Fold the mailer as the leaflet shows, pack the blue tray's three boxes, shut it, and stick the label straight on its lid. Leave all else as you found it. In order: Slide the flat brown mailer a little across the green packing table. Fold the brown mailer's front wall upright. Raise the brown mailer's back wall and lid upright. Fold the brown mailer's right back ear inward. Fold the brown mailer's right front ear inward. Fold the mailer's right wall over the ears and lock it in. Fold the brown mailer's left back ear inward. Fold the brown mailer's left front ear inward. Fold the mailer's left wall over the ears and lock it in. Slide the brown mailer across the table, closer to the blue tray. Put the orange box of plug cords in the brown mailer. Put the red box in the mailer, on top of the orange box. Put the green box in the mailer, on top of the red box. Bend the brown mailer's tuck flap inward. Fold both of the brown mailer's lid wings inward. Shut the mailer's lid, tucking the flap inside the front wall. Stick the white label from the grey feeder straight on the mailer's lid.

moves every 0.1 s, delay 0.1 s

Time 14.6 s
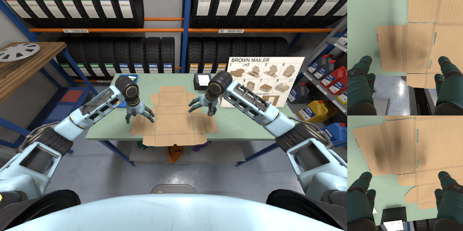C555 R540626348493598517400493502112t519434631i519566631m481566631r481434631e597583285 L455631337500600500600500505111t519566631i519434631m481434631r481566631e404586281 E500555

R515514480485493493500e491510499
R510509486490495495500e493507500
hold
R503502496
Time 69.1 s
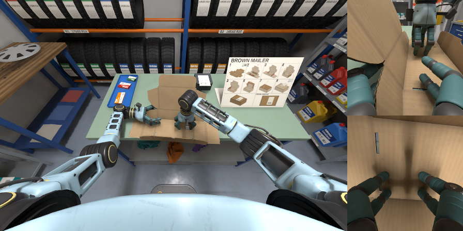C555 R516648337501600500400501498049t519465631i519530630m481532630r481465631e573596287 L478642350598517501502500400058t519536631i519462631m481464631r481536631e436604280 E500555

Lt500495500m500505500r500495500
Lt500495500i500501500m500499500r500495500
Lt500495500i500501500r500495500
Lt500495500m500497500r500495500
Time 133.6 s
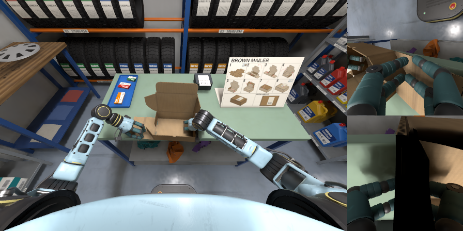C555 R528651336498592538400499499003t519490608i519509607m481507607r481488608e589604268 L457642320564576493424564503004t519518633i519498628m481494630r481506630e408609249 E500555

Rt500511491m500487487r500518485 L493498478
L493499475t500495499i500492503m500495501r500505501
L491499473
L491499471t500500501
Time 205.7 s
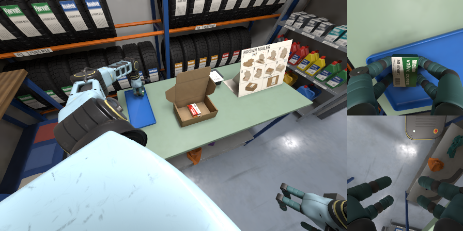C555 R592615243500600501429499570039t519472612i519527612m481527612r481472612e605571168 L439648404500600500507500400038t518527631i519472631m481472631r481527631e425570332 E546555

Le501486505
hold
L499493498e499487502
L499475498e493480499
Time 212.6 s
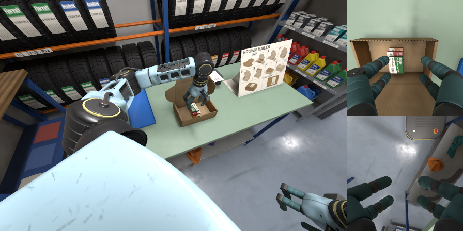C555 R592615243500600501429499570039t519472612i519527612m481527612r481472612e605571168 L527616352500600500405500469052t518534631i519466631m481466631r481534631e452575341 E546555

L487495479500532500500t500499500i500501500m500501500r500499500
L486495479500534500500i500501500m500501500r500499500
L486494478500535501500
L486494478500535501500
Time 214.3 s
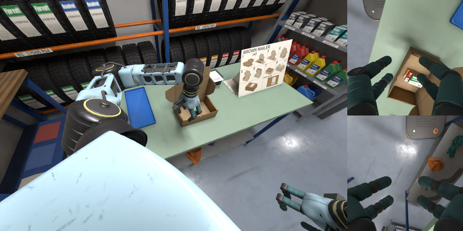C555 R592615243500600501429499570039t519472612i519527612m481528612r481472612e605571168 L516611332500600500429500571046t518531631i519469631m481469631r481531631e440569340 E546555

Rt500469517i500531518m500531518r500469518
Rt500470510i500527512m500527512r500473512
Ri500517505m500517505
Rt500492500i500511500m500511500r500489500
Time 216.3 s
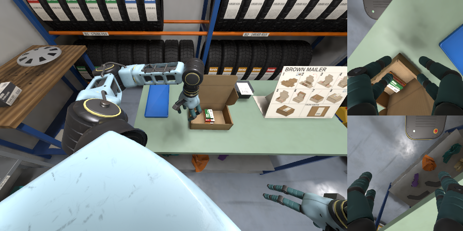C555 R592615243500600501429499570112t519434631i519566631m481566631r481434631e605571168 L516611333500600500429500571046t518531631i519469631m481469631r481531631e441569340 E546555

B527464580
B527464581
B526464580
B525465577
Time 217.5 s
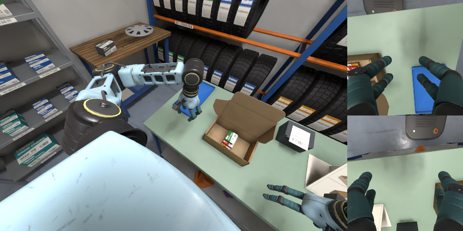C555 R591615243500600501429499570112t519434631i519566631m481566631r481434631e605571168 L515611332500600500429500571046t518531631i519469631m481469631r481531631e440569340 E546555

B507489524
B504492516
B502496507
hold
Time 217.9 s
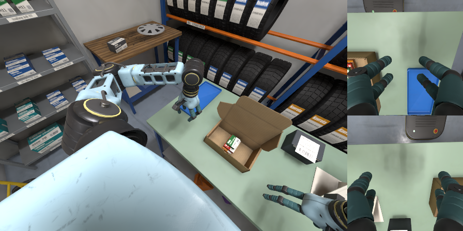C555 R591615243500600501429499570112t519434631i519566631m481566631r481434631e605571168 L515611332500600500429500571046t518531631i519469631m481469631r481531631e440569340 E546555

hold
hold
hold
hold
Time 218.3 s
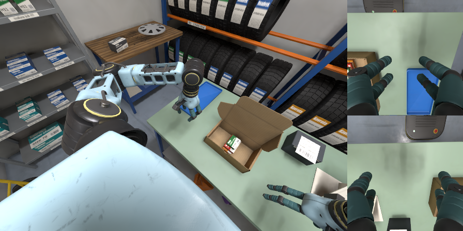C555 R592615243500600501429499570112t519434631i519566631m481566631r481434631e605571168 L516611332500600500429500571046t518531631i519469631m481469631r481531631e440569340 E546555

hold
E487500
E460500
E425500
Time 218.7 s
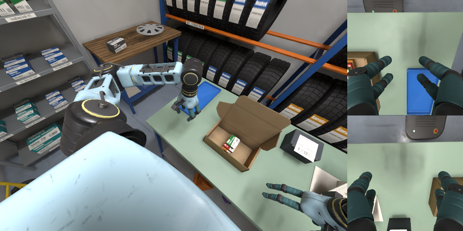C555 R591615246500600501427499568112t519434631i519566631m481566631r481434631e607571171 L513611333500600500427500569046t518531631i519469631m481469631r481531631e437569339 E544555

E395500
E378500
E378500
E395500
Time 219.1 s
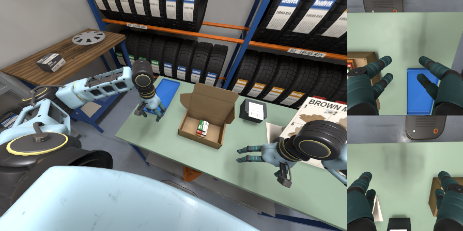C555 R580615278500600501407499537112t519434631i519566631m481566631r481434631e622571214 L475611330500600500407500537046t518531631i519469631m481469631r481531631e403569308 E523555

E427500
hold
hold
hold
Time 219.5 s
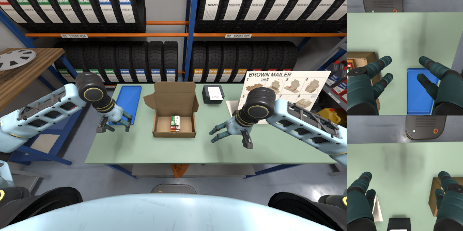C555 R558615304499600501400499499112t519434631i519566631m481566631r481434631e620571261 L441611314500600501400500500046t518531631i519469631m481469631r481531631e382569266 E501555

hold
hold
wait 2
R498489510502493504500t500513500i500487500m500488500r500513500 L501497506502507496500
R496477522504485509500 L502494513505515491500
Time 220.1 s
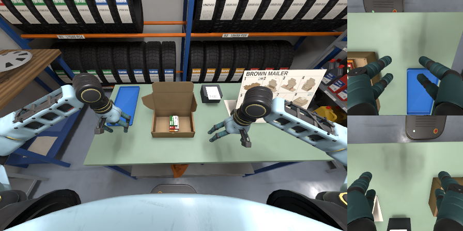C555 R557615305499600501400499498112t519435631i519566631m481566631r481434631e620571262 L440611313500600501400500499046t518531631i519469631m481469631r481531631e382569265 E500555

R494467534506477513500t500512500i500488500m500489500r500512500 L503492520507523486500
R493461540507473515500t500511500i500489500m500490500r500511500 L503491525509527484500
R492458543508471516500t500512500i500488500m500489500r500512500 L503490527510529482500
R492457545509471517500t500512500i500488500m500489500r500512500 L504490528510530482500
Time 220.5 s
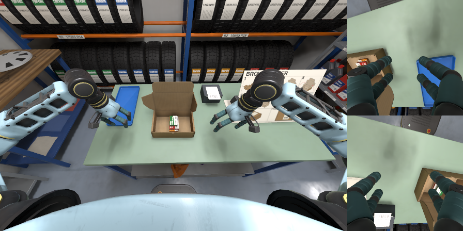C555 R555607315487599504403488477086t519450631i519552631m481553631r481448631e620569265 L441609319513599505403512520046t518531631i519469631m481469631r481531631e380568263 E500555

R491457545509471517500t500511500i500489500m500489500r500512500 L504490528511530481500
R491457545509470517500t500511500i500488500m500489500r500512500 L505490528511530481500
R488460543510470516500t500505500i500490500m500489500r500510500 L505491529512530482500
R483464541511470516500t500504500i500495500m500491500r500505500 L506492529513530482500
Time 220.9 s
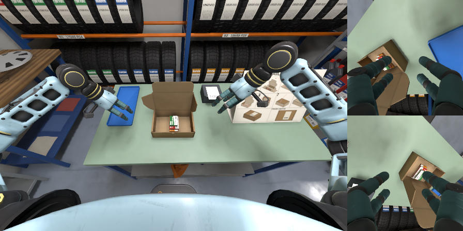C555 R551591331464593504423473442054t519466631i519536631m481539632r481464631e615570272 L443606330538592507423528557046t518531631i519469631m481469631r481531631e380568262 E500555

R477471539512470514500t500502500i500496500m500495500r500504500 L506493530514529482500
R470477536513471513500i500497499m500497499r500503499 L508495530515529482500
R463484532515471511500t500507499i500489498m500491498r500511498 L510496531517528483500
R457490529517471510500t500501500i500499500m500499500r500501500 L511498531518527483500
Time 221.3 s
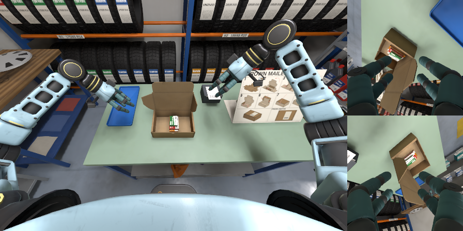C555 R543581344449586500453471417046t519469631i519531631m481532631r481469631e606570284 L446603340558581504453530583046t518531631i519469631m481469631r481531631e384572267 E500555

R452495527518472510500t500499500 L513500531520526484500
R451497526518473509500 L514501530521524484500
R454498523517475508500 L513502527520521485500
R461499519515479507500 L512502523517518488500
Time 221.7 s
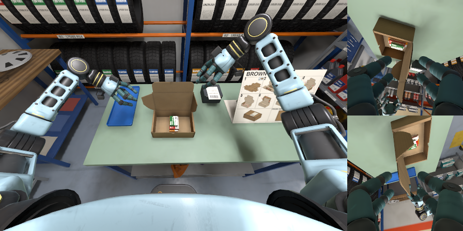C555 R528579353439580497485485402045t519469631i519530631m481531631r481470631e594570293 L450603350573568500484516597046t518531631i519469631m481469631r481531631e392578275 E500555

R474500511511486505500i500501500r500499500 L508502515512512492500
R487500505
L503499501
hold
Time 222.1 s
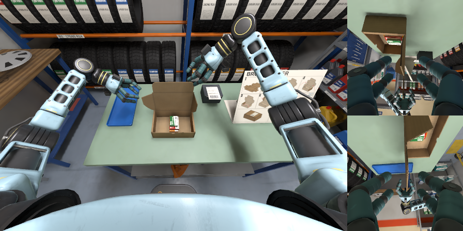C555 R520579357436577495502495400046t519469631i519531631m481531631r481469631e586569297 L453604355579561498499505600046t518531631i519469631m481469631r481531631e398580280 E500555

hold
hold
hold
hold
R500500499 L501499499
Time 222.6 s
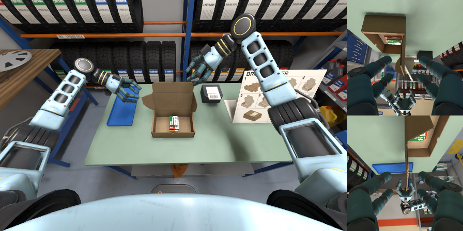C555 R519579358436577496502496400046t519469631i519531631m481531631r481469631e586569297 L453604355579561498499504600046t518531631i519469631m481469631r481531631e398580281 E500555

hold
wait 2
R495507499t500505500i500495500m500495500r500505500 L509505498t500496500i500505500m500505500r500496500
R489514499 L516511498
R485520498t500505500i500495500m500494500r500505500 L522516498t500495500i500505500m500505500r500496500
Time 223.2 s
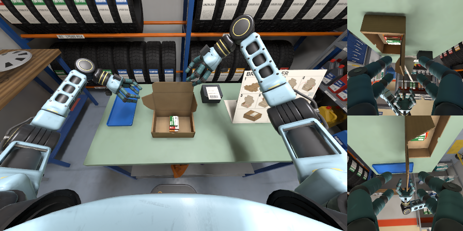C555 R519579358436577496501496400044t519470631i519530631m481530631r481470631e586570298 L453604356579562499499504600045t518531631i519469631m481470631r481530631e399580281 E500555

R483522498t500505500i500495500m500494500r500505500 L524517499t500496500i500505500m500505500r500496500
R483522498t500505500i500495500m500494500r500505500 L525517498t500496500i500505500m500505500r500496500
R483521497t500505500i500495500m500494500r500505500 L523516498500500500500t500496500i500505500m500505500r500496500
R489514498t500505500i500495500m500494500r500505500 L516511498t500496500i500505500m500505500r500496500
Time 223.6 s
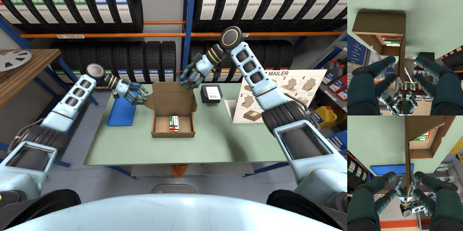C555 R513587357436577496502496400030t519477631i519523631m481522631r481477631e583573297 L462610355579562498499504600032t518525631i519476631m481476631r481525631e401583281 E500555

R494507498t500505500i500495500m500494500r500505500 L509506499t500496500i500505500m500505500r500496500
Rt500505500i500495500m500494500r500505500 Lt500496500i500505500m500505500r500496500
Rt500505500i500495500m500494500r500505500 Lt500496500i500505500m500505500r500496500
Rt500505500i500495500m500494500r500505500 Lt500496500i500505500m500505500r500496500
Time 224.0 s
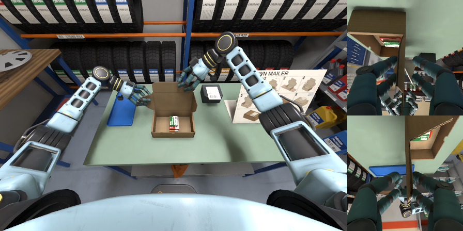C555 R510590357436577496501496400018t519483631i519518631m481516631r481482631e582574297 L465613356579561498499504600021t518520631i519482631m481482631r481520631e403584282 E500555

Rt500505500i500495500m500494500r500505500 Lt500496500i500505500m500505500r500496500
Rt500505500i500495500m500494500r500505500 Lt500496500i500505500m500505500r500501500
Rt500505500i500495500m500494500r500505500 Lt500496500i500505500m500505500
Rt500505500i500495500m500494499r500505500 Lt500496500i500505500m500505500
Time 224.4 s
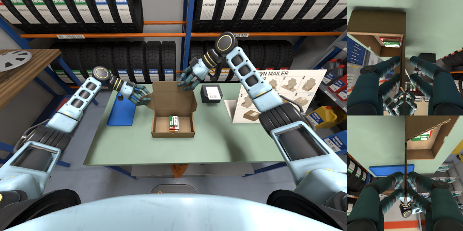C555 R510590357436577496501496400006t519490631i519512631m481509632r481488631e582575297 L465613356579561498499504600011t518515631i519487631m481488631r481518631e403585282 E500555

Rt500505500i500495500r500505500 Lt500496500i500499500m500505500
Rt500500499i500495500m500499499r500505500 Lt500496501i500499500m500505500
Rt500502499i500498499m500496498r500502499 Lt500496501m500505500
Rt500512494i500483491m500480490r500517491 Lt500495500m500500499
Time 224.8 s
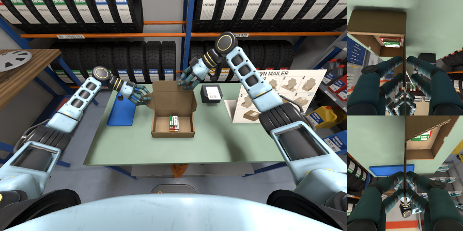C555 R510590357436577496501496400001t519492631i519508632m481508632r481491632e582575297 L465613356579562498499504600006t518510631i519488631m481492632r481520631e403585282 E500555

Rt500522488i500470480m500468479r500530480 Lt500497499i500504499m500505498r500497500
Rt500526483i500464472m500463471r500536472 Lt500489494i500519491m500519490r500482494
Rt500525484i500465474 Lt500481488i500531481m500532479r500469484
L500499498t500476484i500534475m500536472r500466478
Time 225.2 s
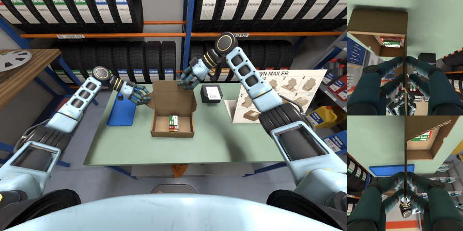C555 R510590357436576496501496400000t519494630i519507630m481505631r481493631e582575297 L465613355579561498499504600000t518507631i519493630m481496630r481511629e403585282 E500555

Ri500465473r500535473 Li500532476m500533473r500473482
Lm500533474r500474483
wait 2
R501500495508500500500
R501500492516500500500
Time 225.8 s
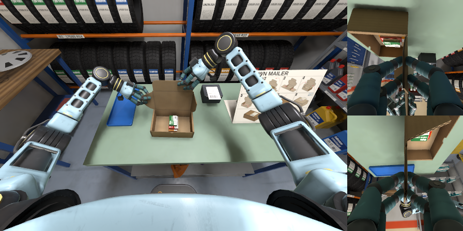C555 R510590357436576496501496400000t519494630i519507630m481505631r481493630e582575297 L465613355579562498499504600000t519506630i519493629m481497630r481510628e403585282 E500555

R502501488526500500500e529514480
R502503485532500500500 Le500496503
R502504483536500500500
R502506483538500500500
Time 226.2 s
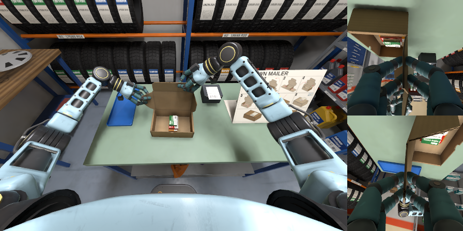C555 R510590355436574519501525403000t519494630i519507631m481505630r481492631e590579292 L465613355579562498499504600000t519506630i519493629m481497630r481510628e403585282 E500555

R502509484538499500500t500523485m500466473
R502510485538499500500
R502512486538499500500 Lt500478486
R502513487539499500500
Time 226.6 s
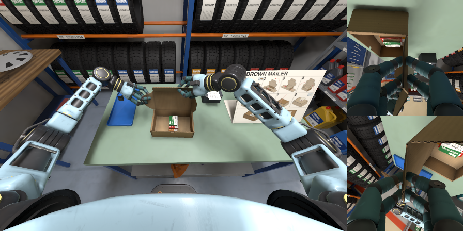C555 R510592351435560548500562422000t519494630i519506630m481504630r481492631e600585281 L465613356579561498499504600000t519506630i519493629m481497630r481510628e403584283 E500555

R502515488539499500500
R502515489539499499500
R502516490539499499500e499531455
R502517492539500500500
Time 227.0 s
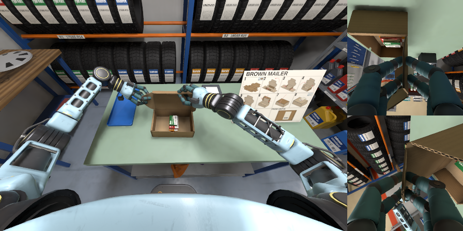C555 R510595349435534568500590456000t519494630i519506630m481504630r481492631e606591268 L465613356579562498499504600000t519506630i519493629m481497630r481510628e403584283 E500555

R502517494539500500500
R502518495539500500500i500466474m500466474r500537471
R502518496539500500500
R502518497538500499500
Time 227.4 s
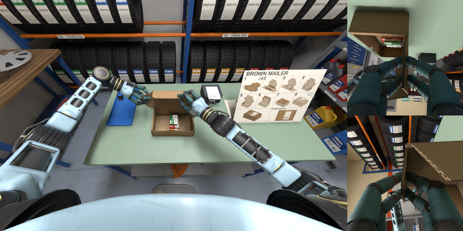C555 R510598348435506576499600492000t519494630i519506630m481504630r481492631e601603253 L465613356579562498499504600000t519506630i519493629m481497630r481509628e403584282 E500555

R501517498534501499500
R501515499528501499500e454523481
R501511499518501500500e466514488
Re481507494
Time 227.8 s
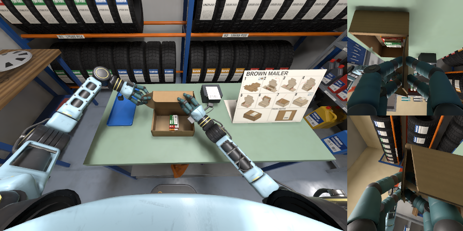C555 R510603348435474571499594533000t519494630i519506630m481504630r481492631e587613243 L465613356579562498499504600000t519506630i519494629m481497630r481509628e403584282 E500555

hold
hold
R502503498
hold
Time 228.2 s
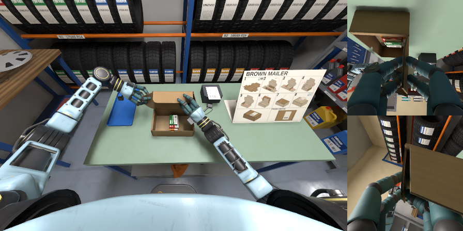C555 R510604348435470570499592538000t519494630i519506630m481504630r481492631e582615242 L465613356579562498499504600000t519506630i519494629m481497630r481509628e403584282 E500555

Rt500513494i500481489m500481489r500521488
Rt500501500i500501500m500499500r500499500
Rt500498500i500502500m500502500r500498500
Rt500496500i500504500m500504500r500497500
Rt500491499i500511500m500513499r500492499
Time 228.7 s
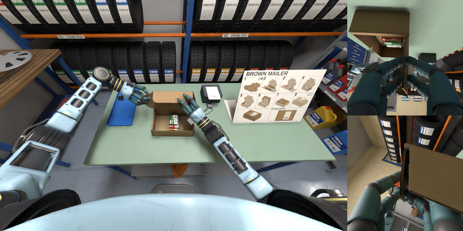C555 R510604348435470570499592538001t519490631i519508630m481506631r481488632e582615242 L465613356579562498499504600000t519506630i519494629m481497630r481509628e403584282 E500555

Rt500477499i500522501m500524500r500478498
Rt500475498m500522500r500478497
Rt500486500i500514500r500482497
Rt500498500r500490497
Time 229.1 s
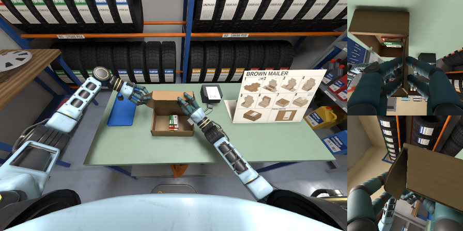C555 R510604348435471570499593538043t519467630i519526631m481527631r481465631e582615241 L465613356579561498499504600000t519506630i519494629m481497630r481509628e403584282 E500555

Rt500503501r500496499
Rr500501500
Ri500497500m500497500r500501501
R502498497496500500500t500508499i500487498m500487498r500515501
R506496492488500500500t500514497i500478494m500478494r500525498
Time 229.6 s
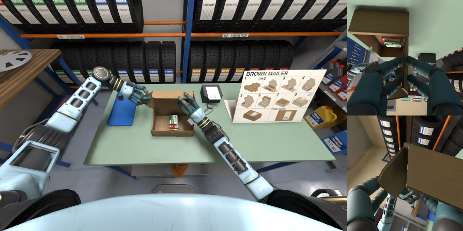C555 R510604347435471570500593538046t519468631i519530631m481531631r481458629e582615241 L465613356579562498499504600000t519506630i519493629m481497630r481509628e403584282 E500555

R511491485479500500500t500514497i500479494m500479494r500525497
R518487477470500500500t500510498i500487497m500487497r500519497
R524484471465501502500t500505500i500496501m500497501r500509499
R528484466464503506500i500502503m500502503r500501501
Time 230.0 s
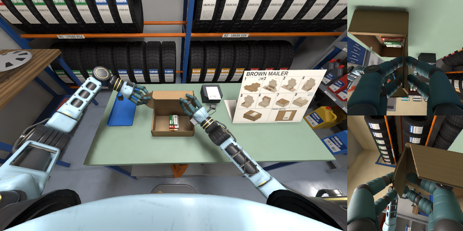C555 R514602344435485575500598519012t519481629i519509626m481509626r481480628e593610240 L465613356579561498499504600000t519506630i519494629m481497630r481509628e403584282 E500555

R525489473466508511500t500485503i500523505m500522505r500486504
R518498487469512516500t500482503r500486503
R511505501472516520500t500487501
R506509509473519522500t500497499r500495500
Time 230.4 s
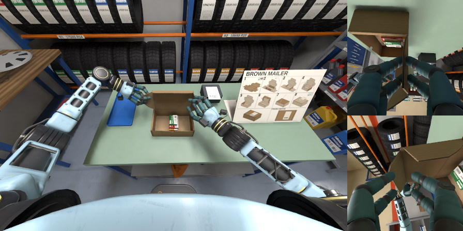C555 R522599336441510580490597480036t519471632i519523631m481523631r481474631e608599238 L464613356579562498499504600000t519506630i519493629m481497630r481510628e403584282 E500555

R504509512474520523500t500502499
R502508511474521523500e452533497
R502506510474521523500e448531500
R501503509474521523500
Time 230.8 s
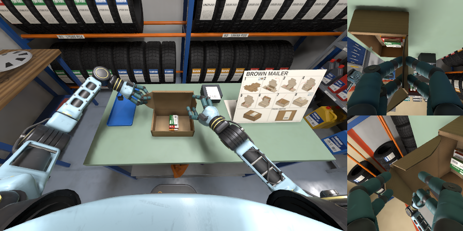C555 R524603340455522586460581458046t519469631i519531631m481530631r481469631e598607236 L465613356579562498499504600000t519506630i519493629m481497630r481510628e403584282 E500555

R501501508475521523500
R502498507475522523500
R504496504475522523500
R505494502474521523500 Li500532476r500473483
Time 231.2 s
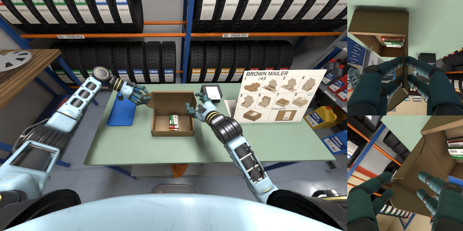C555 R525604343468538587431553451046t519469631i519531631m481530631r481469631e581615237 L465613356579562498499504600000t519506630i519493629m481497630r481510628e403584282 E500555

R507493499474521523500
R509493496474521523500e453503524
R510495490477519520500e460501516
R510499481482515515500e472501503
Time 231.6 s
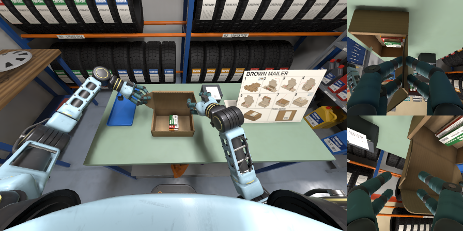C555 R527603344475553581412523458046t519469631i519531631m481530631r481469631e565618244 L465613356579562498499504600000t519506630i519493629m481497630r481510628e403584282 E500555

R509502480488510510500
R507502485
hold
hold
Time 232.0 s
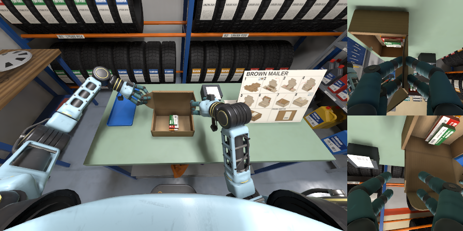C555 R530603338477564573404499471046t519469631i519531631m481530631r481469631e558618243 L465613356579561498499504600000t519506630i519493629m481497630r481510628e403584282 E500555

hold
hold
R498506507499501500500t500505500i500495500m500495500r500505500
R495511515499502500500
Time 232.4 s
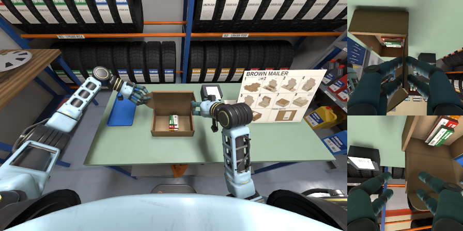C555 R530603338478565573404499472046t519469631i519531631m481530631r481469631e558618243 L465613356579561498499504600000t519506630i519493629m481497630r481510628e403584282 E500555

R493516522498502500500t500505500i500494500m500495500r500505500
R493517524498503500500t500505500i500494500m500494500r500505500
R493517524498503500500t500504500i500494500m500494500r500505500
R493517522498503500500t500504500i500494500m500494500r500505500
